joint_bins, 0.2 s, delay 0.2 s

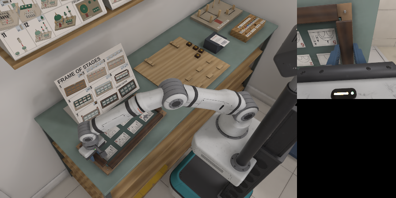R joints -58 57 62 0 62 53, 435 590 60, 0 -1 -100, -8 100 -1, 31. Torso joints 490. Base. Camera -80 797 1129, 42 -46 -78, -72 -69 2

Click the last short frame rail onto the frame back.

129 128 127 130 128 127 45 128 128 128 128
